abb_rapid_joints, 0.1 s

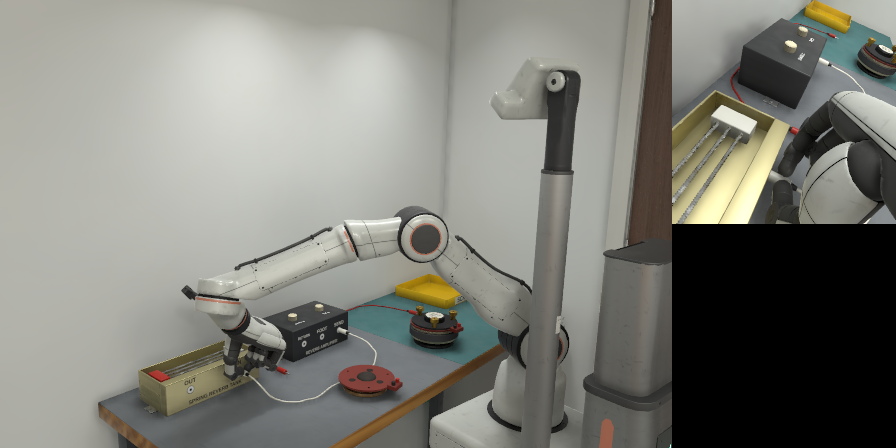R joints -61 42 70 -70 111 116, 494 466 885, 27 5 -96, 19 -98 0, 0, tips 24 51 155, 27 79 158, 9 64 88, -14 61 79, -31 59 72. Torso joints 415. Camera -605 1065 1489, 77 -60 -20, -62 -79 1
MoveAbsJ [-61.1,41.6,69.9,-69.9,111.2,115.9], vmax, fine, tool0;
g_MoveTo 0.0;
Set_thumb [23.9,51.3,155.2];
Set_index [26.7,78.5,157.6];
Set_middle [9.0,64.4,88.4];
Set_ring [-14.4,61.5,78.7];
Set_little [-31.5,59.2,71.6];
Set_torso [415.2];

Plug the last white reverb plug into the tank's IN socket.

MoveAbsJ [-61.2,41.6,69.9,-69.9,111.2,115.9], vmax, fine, tool0;
g_MoveTo 2.5;
Set_thumb [23.8,49.1,155.1];
Set_index [26.7,81.0,157.6];
Set_middle [9.0,64.7,88.4];
Set_ring [-14.8,61.9,79.0];
Set_little [-30.7,59.2,71.8];
